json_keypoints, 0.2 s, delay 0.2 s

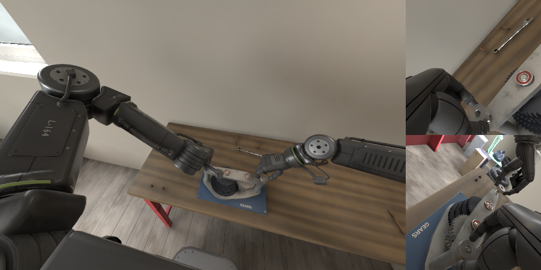R 418 -140 953, 0 0 -100, -9 100 0, 18, tips 13 18 104, 12 61 106, 6 37 62, -8 34 55, -18 33 50. L 415 70 960, 0 0 -100, -99 14 0, 10, tips 13 -24 105, 13 -56 105, 6 -38 53, -8 -36 47, -18 -35 43. Base. Camera 132 18 1426, 67 16 -72, 23 -97 0
{"right": {"points": [417.8, -140.2, 1073.0, 419.7, -159.2, 953.0, 416.1, -121.3, 953.0], "thumb": [12.7, 18.3, 104.4], "index": [12.4, 61.1, 105.5], "middle": [5.6, 36.7, 62.4], "ring": [-8.3, 34.2, 55.2], "little": [-17.9, 32.8, 49.8]}, "left": {"points": [415.3, 69.7, 1080.3, 400.0, 71.9, 960.4, 430.2, 67.5, 960.3], "thumb": [13.2, -23.9, 104.8], "index": [13.0, -55.8, 105.2], "middle": [5.5, -38.2, 52.7], "ring": [-8.4, -35.9, 46.8], "little": [-18.2, -34.7, 42.7]}, "base": [0.0, 0.0, 0.000]}

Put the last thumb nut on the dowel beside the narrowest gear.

{"right": {"points": [418.2, -140.2, 1072.9, 420.0, -159.1, 952.9, 416.4, -121.4, 952.9], "thumb": [12.0, 18.9, 104.5], "index": [12.3, 60.9, 105.5], "middle": [5.5, 36.8, 62.6], "little": [-17.7, 32.9, 49.8]}, "left": {"points": [414.7, 68.7, 1070.4, 405.8, 72.2, 950.4, 424.8, 65.9, 950.5], "thumb": [14.4, -35.0, 102.1], "index": [14.0, -45.3, 102.5], "middle": [5.5, -38.2, 52.8], "ring": [-8.5, -36.1, 46.5], "little": [-17.9, -34.7, 42.8]}, "base": [-0.1, 0.0, 0.000]}
